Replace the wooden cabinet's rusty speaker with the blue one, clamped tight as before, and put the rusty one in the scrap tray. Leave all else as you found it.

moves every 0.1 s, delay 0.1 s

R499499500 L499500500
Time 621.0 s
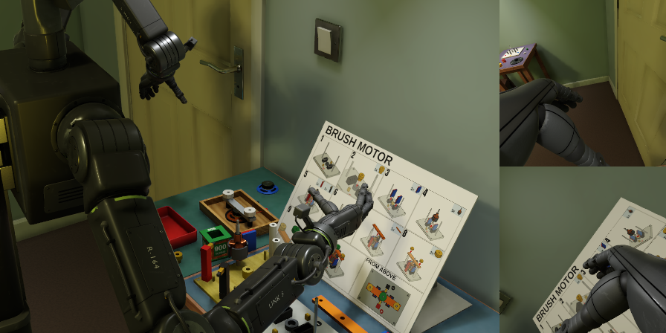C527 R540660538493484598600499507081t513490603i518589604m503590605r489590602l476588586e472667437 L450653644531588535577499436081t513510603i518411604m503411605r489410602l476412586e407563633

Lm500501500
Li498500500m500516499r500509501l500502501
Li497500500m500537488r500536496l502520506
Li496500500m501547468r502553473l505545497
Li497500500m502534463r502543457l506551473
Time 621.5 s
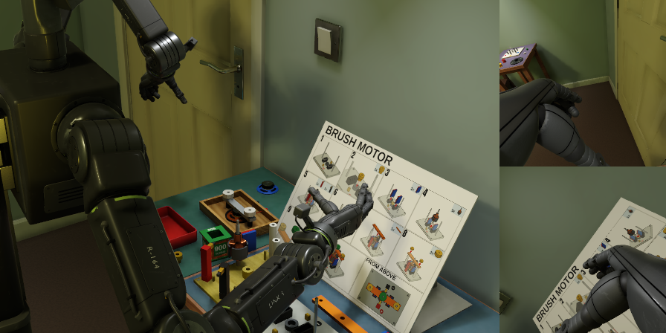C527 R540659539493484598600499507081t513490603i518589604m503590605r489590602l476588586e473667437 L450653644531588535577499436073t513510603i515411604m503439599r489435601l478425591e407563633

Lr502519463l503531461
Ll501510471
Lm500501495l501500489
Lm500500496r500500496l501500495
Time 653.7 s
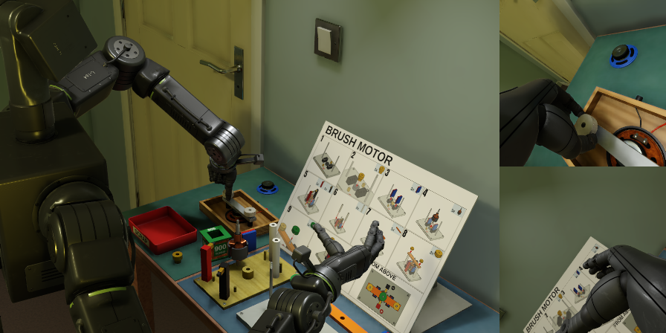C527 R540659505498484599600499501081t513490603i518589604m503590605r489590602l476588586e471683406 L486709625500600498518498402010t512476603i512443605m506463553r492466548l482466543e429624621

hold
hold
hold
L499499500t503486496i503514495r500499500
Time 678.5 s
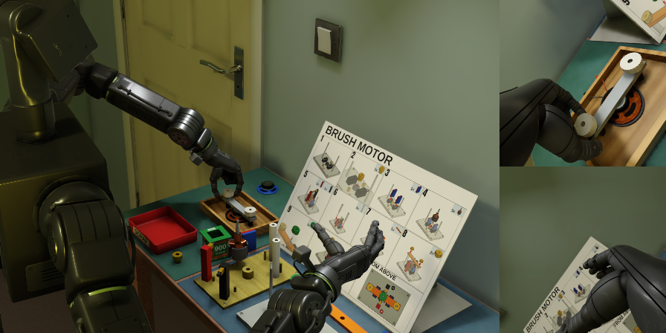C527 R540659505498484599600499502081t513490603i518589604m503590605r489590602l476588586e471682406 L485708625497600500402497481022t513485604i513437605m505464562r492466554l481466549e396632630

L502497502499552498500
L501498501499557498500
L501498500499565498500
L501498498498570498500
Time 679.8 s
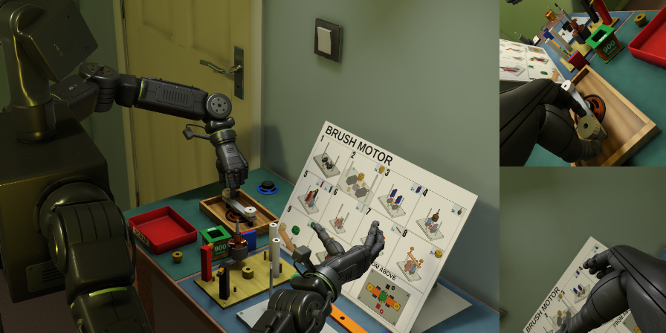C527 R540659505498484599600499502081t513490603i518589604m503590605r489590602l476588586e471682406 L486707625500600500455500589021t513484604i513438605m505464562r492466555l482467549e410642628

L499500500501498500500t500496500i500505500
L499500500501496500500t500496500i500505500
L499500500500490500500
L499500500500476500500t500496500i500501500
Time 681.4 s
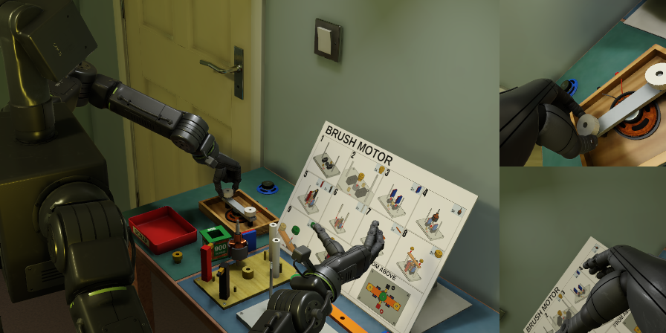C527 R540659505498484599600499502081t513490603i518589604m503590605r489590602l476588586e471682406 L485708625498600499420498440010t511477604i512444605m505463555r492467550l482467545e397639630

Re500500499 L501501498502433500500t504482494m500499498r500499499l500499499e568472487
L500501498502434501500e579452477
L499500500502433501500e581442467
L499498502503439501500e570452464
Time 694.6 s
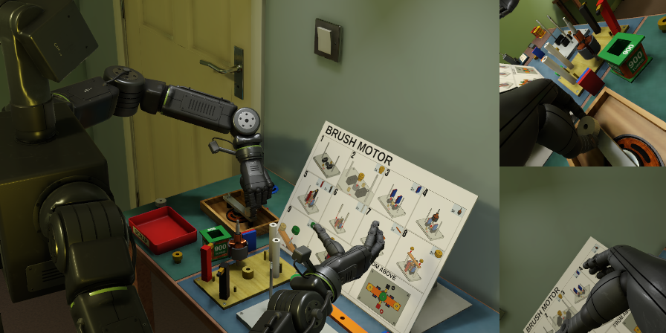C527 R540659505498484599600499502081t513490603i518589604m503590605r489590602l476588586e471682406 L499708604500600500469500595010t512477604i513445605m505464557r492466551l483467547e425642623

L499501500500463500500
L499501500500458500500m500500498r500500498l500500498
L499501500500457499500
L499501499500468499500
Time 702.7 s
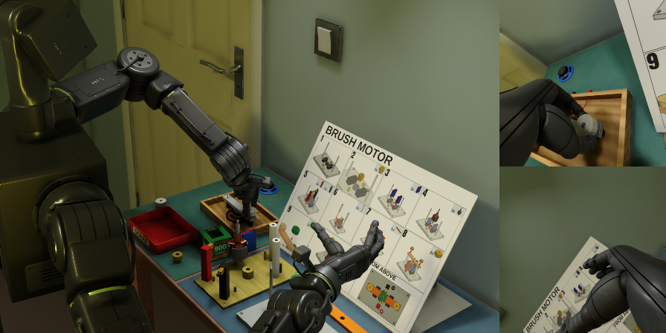C527 R540659505498484599600499502081t513490603i518589604m503590605r489590602l476588586e471682406 L499709604500600498478498402011t510476604i513444605m506462553r491465548l482466543e435631619

L500498502503472500500t507482494r500499499l500499500
hold
hold
Lt504485495i502515495r500499500
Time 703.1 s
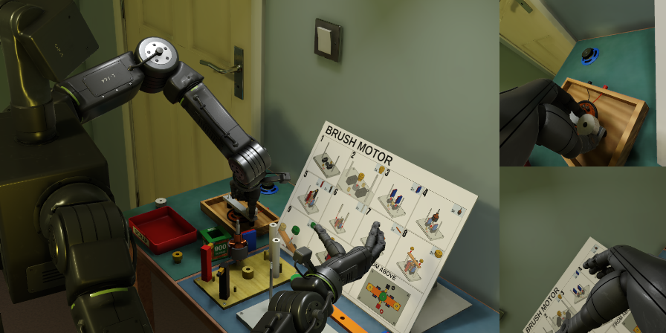C527 R540660505498484599600500502081t513490603i518589604m503590605r489590602l476588586e471682406 L499709604501600500511500401011t513477604i513445605m506462553r491465547l482465543e446622609

Lt502491498i501509498
L499498500t501495499i501505499
L500497500t500499500i500501500r500501500e502496497
L500497500500502500500t499500500i500499500e503494496
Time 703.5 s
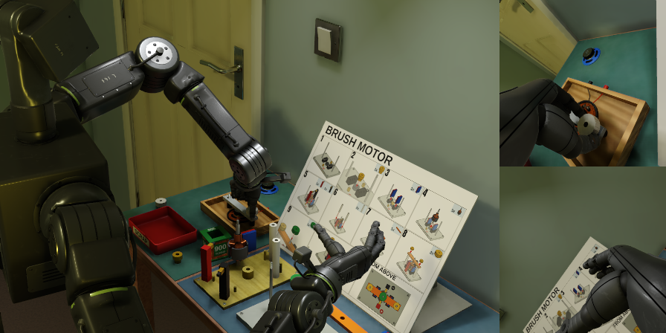C527 R540659505498484599600499502081t513490603i518589604m503590605r489590602l476588586e471682406 L499709604500600501511501401013t514478604i513444605m506462553r492464547l482465543e447622608

L500497500500504500500t500501500i500499500e503491495
L500498500500514500500t500501500i500498500e498489499
L499499500499529500500t500502500i500498500
L499500500499546501500t500505500i500495500m500501503r500500502l500501502e474495521
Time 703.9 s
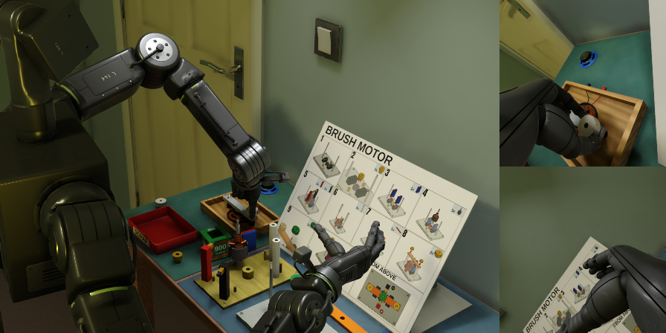C527 R540659505498484599600499502081t513490603i518589604m503590605r489590602l476588586e471682406 L500708604500600501507501400015t513479604i513442605m506462553r492465547l482465543e447619607

L499500500499560501500m500502506r500501503e457510536
L499500500499567500500m500502506r500501506l501502504e441525546
L499499500500571499500m500500505l500500503e433537546
L499498501500572499500m500499504l500500503e432539539
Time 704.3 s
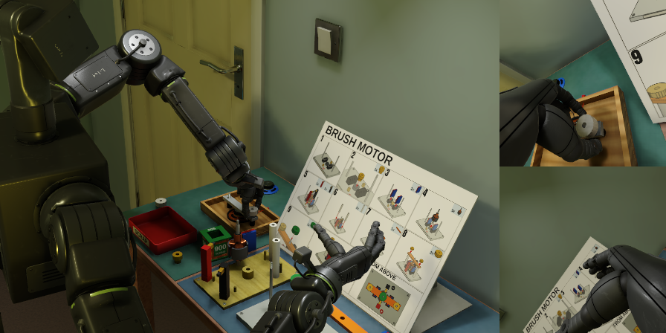C527 R540659505498484599600499502081t513490603i518589604m503590605r489590602l476588586e471682406 L500709604498600499443498418021t513484604i513437605m506464559r492466552l482467546e436620616

L498498502500573499500r500500502l500500502e440530528
L498499502500570498500r500500502e456517517
L499499502499564498500e473508509
L501498502499557497500l500500501
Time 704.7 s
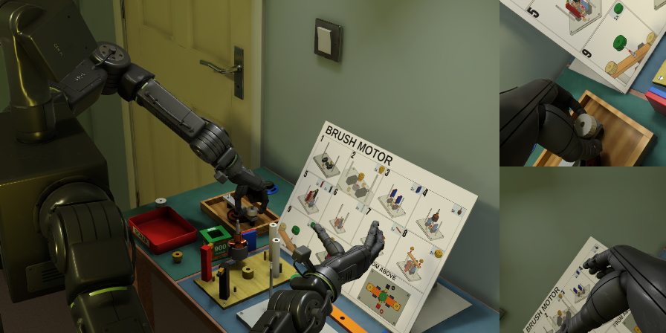C527 R540659505498484599600499502081t513490603i518589604m503590605r489590602l476588586e471682406 L499709604497600500402497483022t513484604i513437605m506463562r492466555l482467549e417630626

L502497502499552497500e494509502
L502497502499549497500
L502498501499554498500
L501498500499561499500l501501501
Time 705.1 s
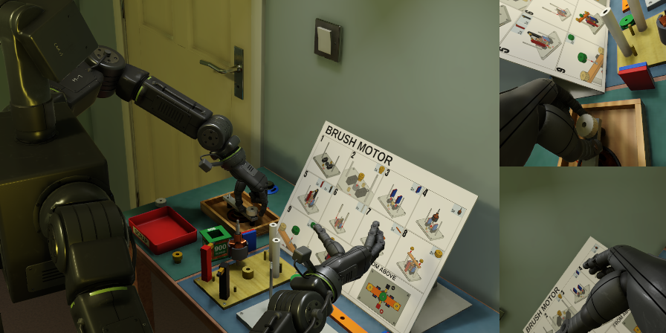C527 R540660505498484599600499502081t513490603i518589604m503590605r489590602l476588586e471682406 L500709605498600501408498540022t513484604i513437605m506463562r492466555l482467550e414632628

L501498498498568499500
L500498497497570499500e544521482
L500498497497555498500
hold
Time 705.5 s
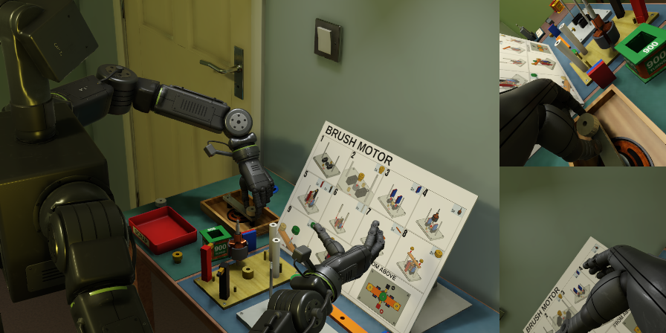C527 R540659505498484599600499502081t513490603i518589604m503590605r489590602l476588586e471682406 L500709605498600501457498590022t513484604i513437605m506463562r492466555l482467550e421642625

L499498498499515499500
hold
hold
hold
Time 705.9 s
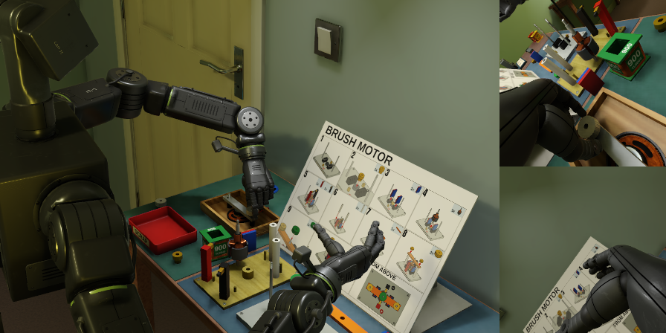C527 R540659505498484599600499502081t513490603i518589604m503590605r489590602l476588586e471681406 L500708604500600500476500597022t513484604i513437605m506463562r492466555l482467550e427643622

hold
L499499500500499500500t500496500i500505500
Lt500495500
Li500506500
L499500500500498500500t500496500i500506500
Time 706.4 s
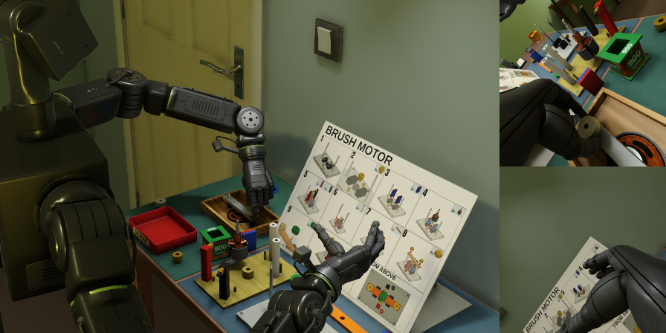C527 R540659505498484599600499502081t513490603i518589604m503590605r489590602l476588586e471681406 L500708604500600500476500597016t513481604i513441606m506463562r492466555l482467550e427643622

L499500500500495500500t500496500i500504500
L499500500500490500500t499500500i500502500
L498500500501476500500t500493498i501509497m500500499r500500499l500500499e481494509
L498501500501460500500t501486496i502515495m500500497r500500497l500500498
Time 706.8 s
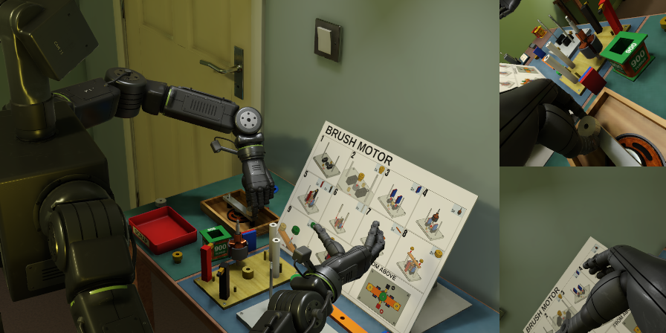C527 R540659505498484599600499502081t513490603i518589604m503590605r489590602l476588586e471681406 L500708604500600500471500596013t513479605i513444606m506463562r492466555l482467550e426643623

L498501501501446500500t502481494i503519493e465480514
L498501501500438499500m500500497l501500498
L498501500500440499500i503520493m500500497r500500498l501500498
L497501499499446498500r500500498e491468502
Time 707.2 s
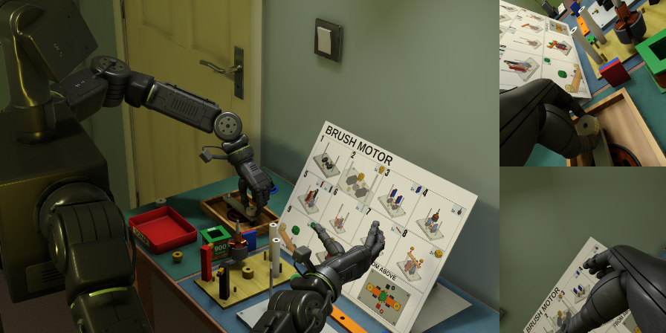C527 R540659505498484599600499502081t513490603i518589604m503590605r489590602l476588586e471682406 L500709605498600502422497563010t512477604i513445605m506463558r492466553l483467548e417638627

L497501498499451498500t503483495m500500497r500500498l500500498e492485502
L497502498499451499500e489511504
L497501499499448499500i503519493m500500498r500500498l500500498
L498501500500442498500m500500498r500500498
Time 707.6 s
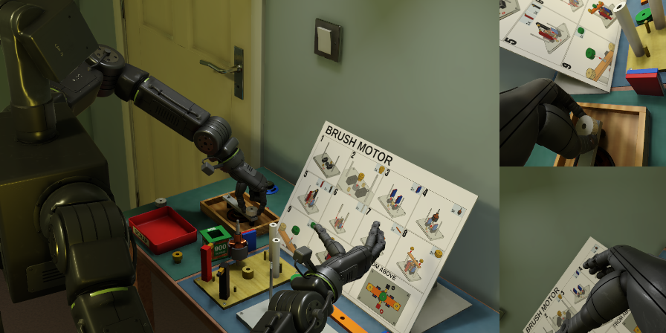C527 R540659505498484599600499502081t513490603i518589604m503590605r489590602l476588586e471682406 L500709604498600501402498519010t511477604i512445605m506463555r492466551l482467546e413631628

L499500501501436498500
L499500500502433498500m500499498r500499498l500499499e530511491
L499501500502431498500e542504486
L499501499502431499500e555489479
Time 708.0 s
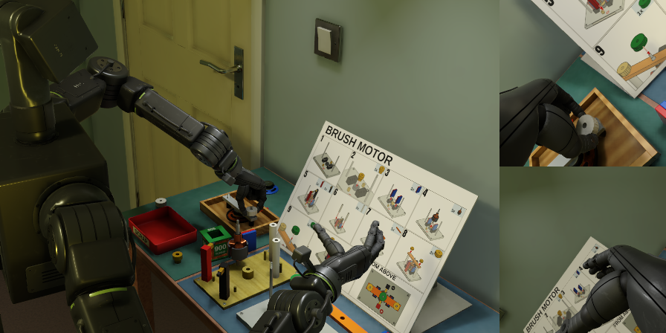C527 R540659505498484599600499502081t513490603i518589604m503590605r489590602l476588586e471682406 L500709604498600499415498447010t513476604i512444605m506462553r492466548l482467544e416638627

Re500500500 L499501499501431499500e565471469
L498501499502431500500r499499499l500499499e572455457
L498500500502433500500e569451449
L498499501503448501500e552463456
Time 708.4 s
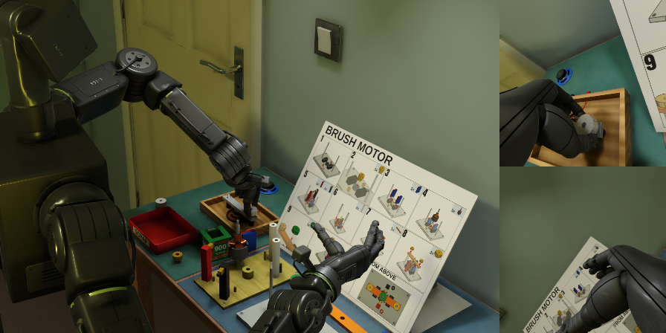C527 R540659505498484599600499502081t513490603i518589604m503590605r489590602l476588586e471682406 L500709604500600498475498403010t513476604i512444605m506462552r492465547l482466543e434631619

L498499501502468500500
hold
hold
hold
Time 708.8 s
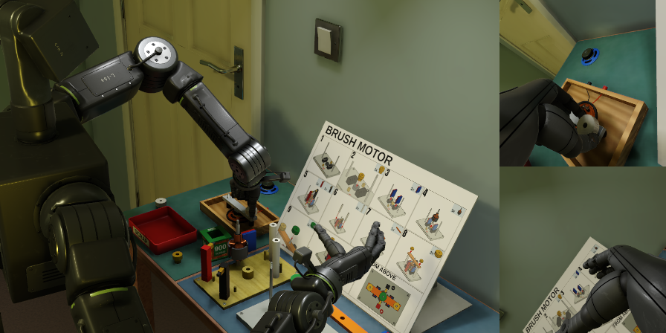C527 R540660505498484599600499502081t513490603i518589604m503590605r489590602l476588586e471682406 L499708604501600500511500401011t514476604i512444605m506462552r491465547l482465543e446622609

hold
L500499500t501490497i502512497e504499496
L500498500500501501500t500498500i500502500e503493495
L500498500500503501500t500501500i500499500e504492494
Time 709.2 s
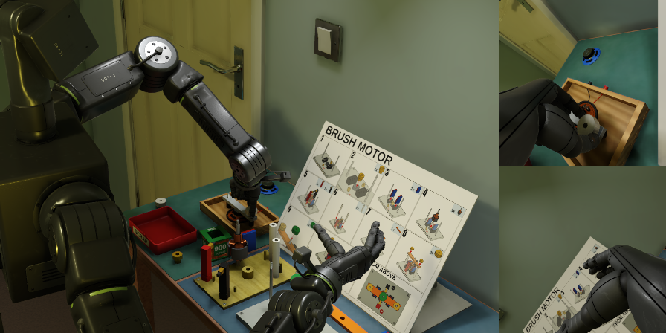C527 R540659505498484599600499502081t513490603i518589604m503590605r489590602l476588586e471682406 L499708604500600500511500401011t514477604i512444605m506462552r491465547l482465543e446621609

L499498500500507500500t500501500i500499500e501489496
L499499500500522500500t500502500i500498500
L499499501500538500500t500502500i500498500
L499500501500553500500t500505500i500495500m500501503r500500501l500500501e466503529
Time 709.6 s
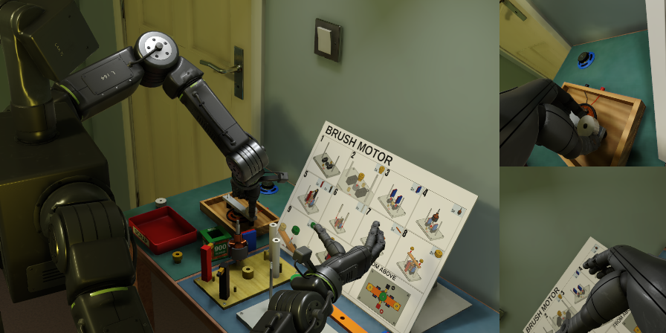C527 R540659505498484599600499502081t513490603i518589604m503590605r489590602l476588586e471682406 L500708604500600500498500400015t514479604i512442605m506462552r491465547l482465543e446618607

L499500500500564500500m500501505r500501503l500501503e449519542
L498500499499569500500t499504500r500501506l501502503e435533548
L498499500500572499500m499500505l501501504e431540543
L499498501500572499500m499500505l500500503e436534533
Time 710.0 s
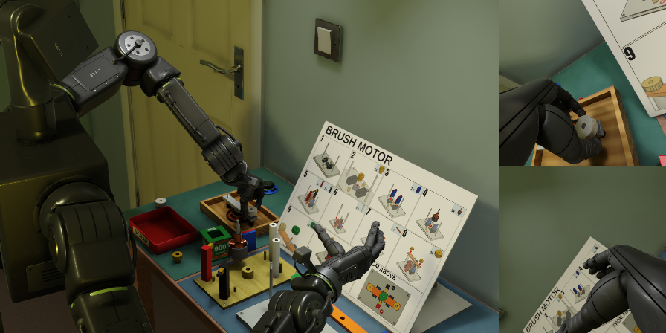C527 R540659505498484599600499502081t513490603i518589604m503590605r489590602l476588586e471682406 L500709604498600499435498424021t513484604i512437605m506463557r491466551l482467546e433621618

L498498502500572498500r500501502e447522522
L499498502500567498500r500500502l500500501e463511513
L499498502499561498500m500500501l501500501e480502506
L501497503499554497500r500500502e493502502
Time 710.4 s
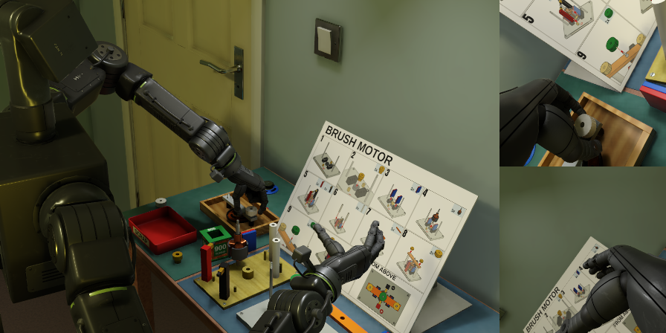C527 R540659505498484599600499502081t513490603i518589604m503590605r489590602l476588586e471682406 L499709604497600500400497491022t513485604i512437605m505463561r491466554l482467549e416630627

L503497503499550497500m500500501r500500501e496514502
L503498502499551498500l500500501
L501498501499557498500
L500499499498564499500
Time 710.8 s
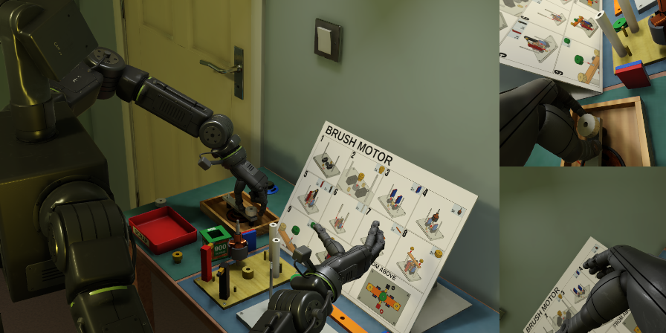C527 R540659505498484599600499502081t513490603i518589604m503590605r489590602l476588586e471682406 L500708605498600502411497546022t513485604i512437605m505463562r491466555l482467550e414633628

L500498498497570499500
L500498497497564499500e544516482
L500497497497544498500
hold
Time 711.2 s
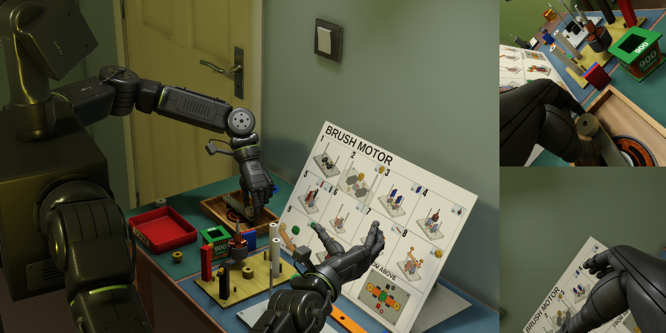C527 R540659505498484599600499502081t513490603i518589604m503590605r489590602l476588586e471682406 L500708605499600501463499593022t513485604i512437605m505463562r491466556l482467550e422642624

L499498499500509499500
hold
hold
hold
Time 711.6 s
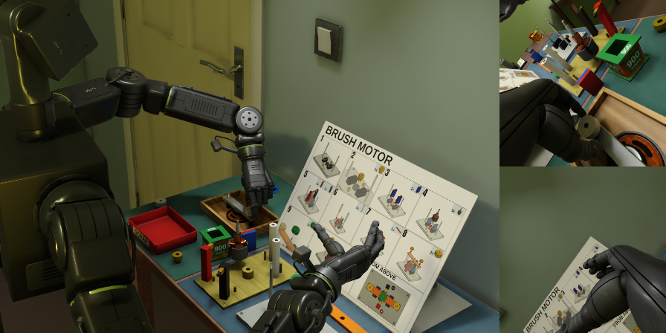C527 R540659505498484599600499502081t513490603i518589604m503590605r489590602l476588586e471681406 L500708605500600500476500597022t513485604i512437605m505463562r491466556l482467550e427642622

L499500499t500499500i500502500
Lt500495500i500506500
L498499498500499500500
L499499499500498500500t500496500i500506500
L499499499500495500500t500496500i500505500
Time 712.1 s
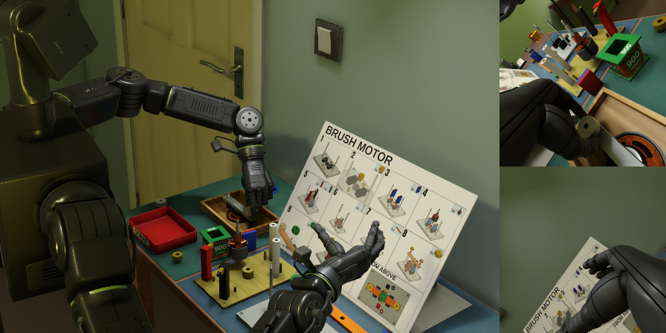C527 R540659505498484599600499502081t513490603i518589604m503590605r489590602l476588586e471681406 L500708604500600500476500597016t513481604i512441606m505463562r491466556l482467550e427642622

L499500500500490500500t500496500
L499500500500476500500t499500500
L498501500500460500500t500493498i501509497m500500499r500500499l500500499e473488512
L498501500501446500500t502486496i503516495m500500497r500500497l500500498
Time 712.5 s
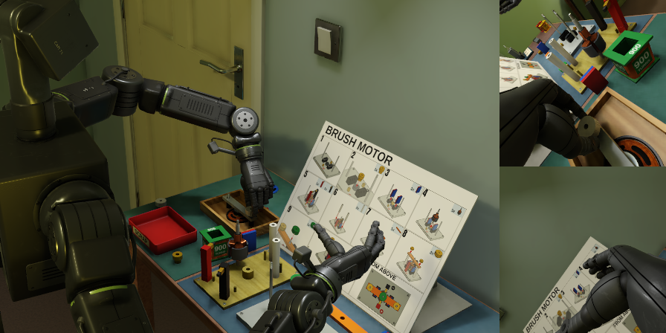C527 R540659505498484599600499502081t513490603i518589604m503590605r489590602l476588586e471681406 L500708604499600500461499592013t512480605i513444606m505463562r491466556l482467550e424642624

L498501501501439499500t503481494i503520493l501500498
L498501500500441499500m500500497l501499498
L498501500499447498500i503520493m500500497r500500498l501499498
L497501498498453498500r500500498e497478500
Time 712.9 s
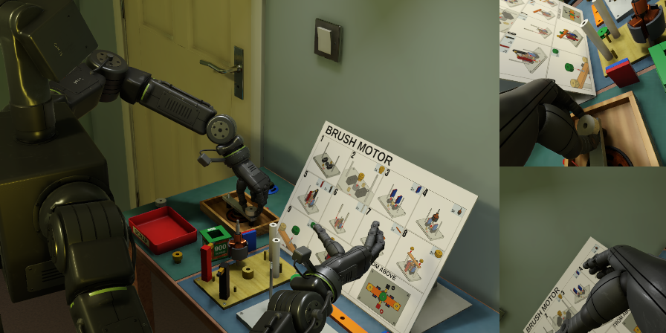C527 R540659505498484599600499502081t513490603i518589604m503590605r489590602l476588586e471682406 L500708605498600502413497550011t513477604i512445605m505463559r491466553l482466547e415635627

L497501498499453499500m500500497r500500498l500500498e493499502
L498501498499451499500
L499501500500445499500m500500498r500500498l500500498
L500500501501438498500m500500498r500499498
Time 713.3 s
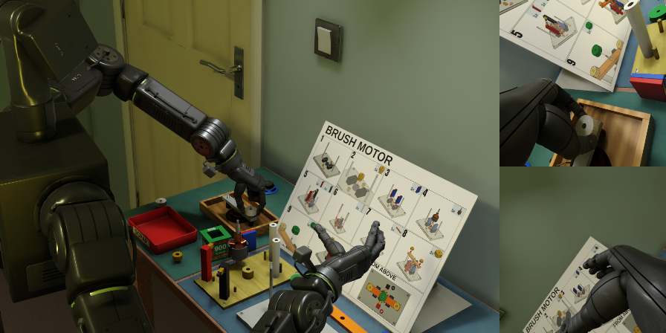C527 R540659505498484599600499502081t513490603i518589604m503590605r489590602l476588586e471682406 L499709604498600500400498500010t511477604i513444605m505463555r492466550l482466545e413631628

L500500501502434498500e527515492
L499500500502431498500t504484495m500499498r500499498l500499498e541507486
Re501500500 L499501500502431499500e553492479
L499501499502431500500e563478470
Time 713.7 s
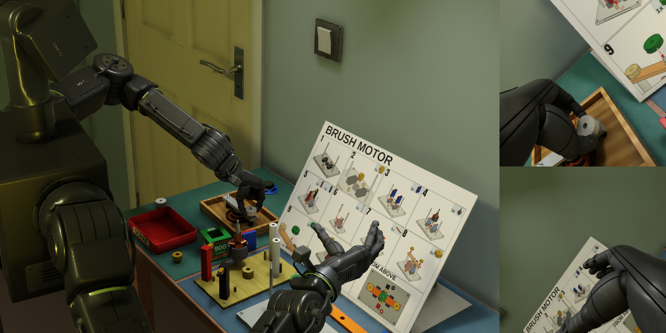C527 R540659505498484599600499502081t513490603i518589604m503590605r489590602l476588586e471682406 L499708604499600499419498442011t512477604i513445605m505463553r492465548l482466544e419636626

L499501500502431500500e568464460
L499500500502431501500t504483495r500499499e568458451
L499499501502444500500e554466455
L500499500502464500500
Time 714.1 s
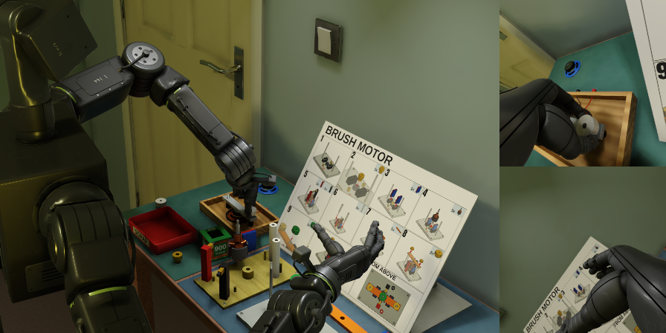C527 R540659505498484599600499502081t513490603i518589604m503590605r489590602l476588586e471682406 L499709604500600498489498401011t512477604i513445605m505462553r492465547l482465543e438627616

L500499501502483500500
hold
hold
hold
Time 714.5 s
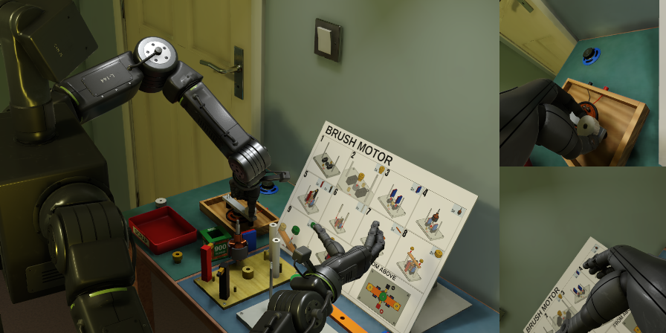C527 R540659505498484599600499502081t513490603i518589604m503590605r489590602l476588586e471682406 L499708604500600500511500401011t513478604i513446605m505462553r492464547l482465542e446622609

L500499500t503487497i502513496e503498497
L499498500500501500500t500496499i500504499e503494496
L499498500500503500500t500501500i500499500e503491495
L499498500500508500500t500501500i500499500e501489496
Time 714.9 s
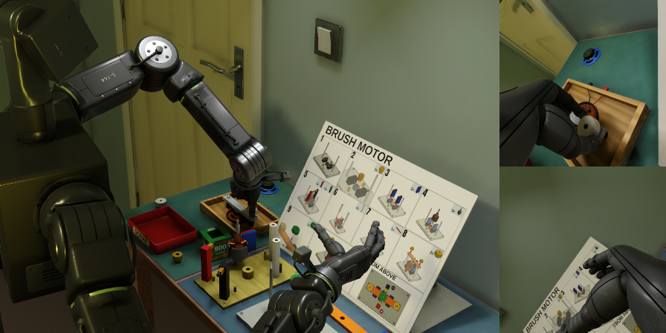C527 R540659505498484599600499502081t513490603i518589604m503590605r489590602l476588586e471682406 L499708604500600500511500401013t513479604i513445605m505462553r492464547l482465542e447621608

L499498500500522500500t500501500i500498500
L499499500500537500500t500502500i500498500
L499500500500553501500t500505500i500494500m500501502r500500501l500500501e466502529
L499500499499564501500m500501505r500501503l500501503e449519542
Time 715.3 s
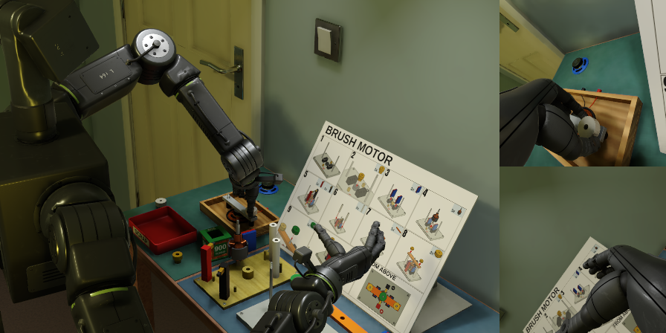C527 R540659505498484599600499502081t513490603i518589604m503590605r489590602l476588586e471682406 L500708604500600500485500401016t513481604i513442606m505462553r492464547l482465543e445617609

L498500499499569500500r500502506l501502505e435533548
L498499500499572499500m500500505l500501503e429540544
L498498501500572498500m500500505r500500503l501502503e433534534
L498498502500572498500r500500503l501501502e447522522
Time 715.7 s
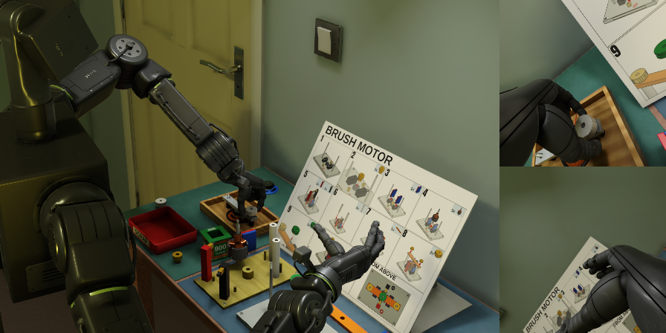C527 R540659505498484599600499502081t513490603i518589604m503590605r489590602l476588586e471682406 L500708603498600499421497438022t513485604i513437606m505463559r492466552l482467547e428624622

L499498502500567498500r500500502l501501502e463511513
L499499502500561498500m500500501r500500502e483502505
L501498502499555497500l500500501e494504502
L502497503499550497500
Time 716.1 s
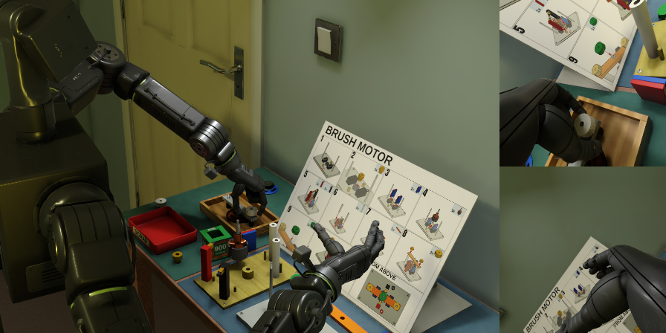C527 R540659505498484599600499502081t513490603i518589604m503590605r489590602l476588586e471682406 L499709604497600501400497507022t513485604i513437606m505463562r492466555l483468549e414630627

L502497502499551498500
L502498501499557498500
L501498499498564499500
L500498497497570499500
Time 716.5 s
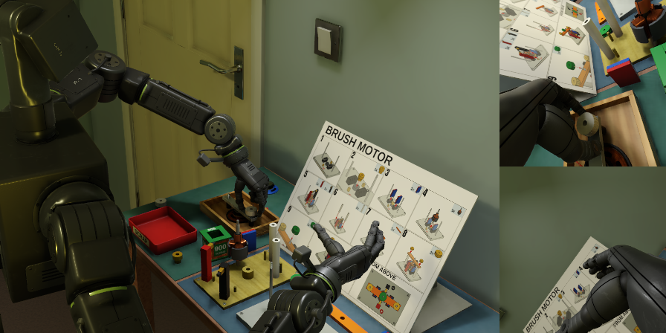C527 R540659505498484599600499502081t513490603i518589604m503590605r489590602l476588586e471682406 L499708605498600502421497561022t513485604i513437606m505463562r492466555l482468550e414635627

L500498497497564498500
L499498497497544498500
L499498498499523499500
hold
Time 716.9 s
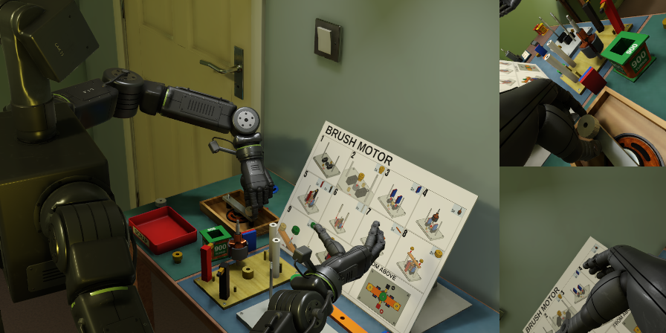C527 R540660505498484599600500502081t513490603i518589604m503590605r489590602l476588586e471682406 L500708604500600500472500596022t513485604i513437606m505463562r492466555l482468550e425643623

hold
hold
Lt500499500i500502500
L500500500t500495500i500505500
L500500499500499500500i499505500
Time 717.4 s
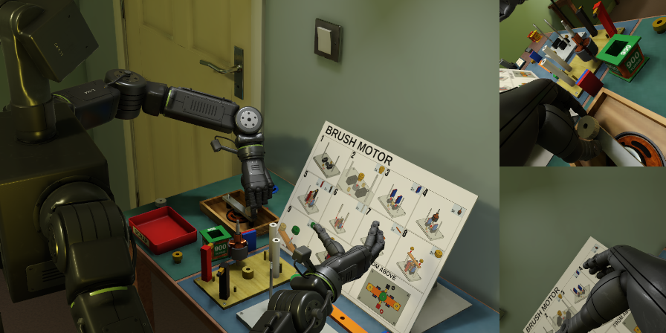C527 R540659505498484599600499502081t513490603i518589604m503590605r489590602l476588586e471682406 L500708604500600500476500597021t513484604i513438606m505463562r492466555l482468550e426644623

L499500499500498500500t500496500i500506500
L499499499500495500500t500497500i500505500e500496501
L499499500500490500500t500497500
L499500500500476500500t500498500i500505499
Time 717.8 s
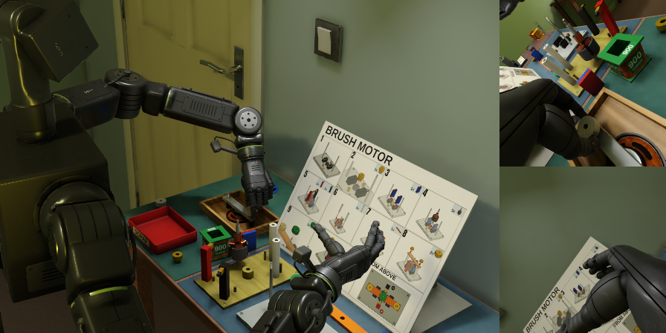C527 R540659505498484599600499502081t513490603i518589604m503590605r489590602l476588586e471682406 L500708604499600500473500596014t513480604i513443606m505463562r492466555l482468550e426643623

L498501501500460500500t501491498i501512497m500500499r500500499l500499499
L498501501501446499500t502484495i503519493m500500497r500500497l500500498e465484514
L498501501501439499500t502482495i503520493l501500498
L498501500500440499500m500500497l501500498
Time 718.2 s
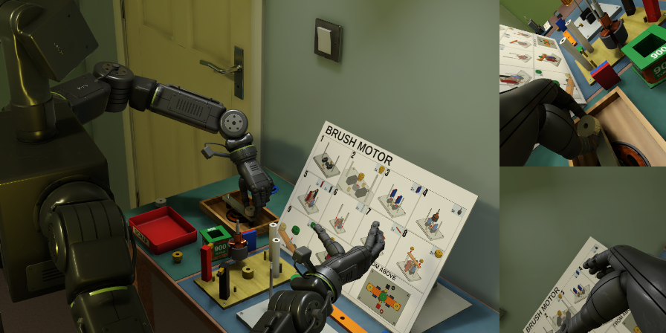C527 R540660505498484599600499502081t513490603i518589604m503590605r489590602l476588586e471682406 L500708604499600502435498576011t512478604i513444605m505463560r492466553l482467548e419641626

L497500499499445498500m500500497r500500498l501500498e487475504
L497501498498449498500r500500498l500500498e492486502
L497501498499449498500m500500497r500500498l500500498
L498501498499446498500
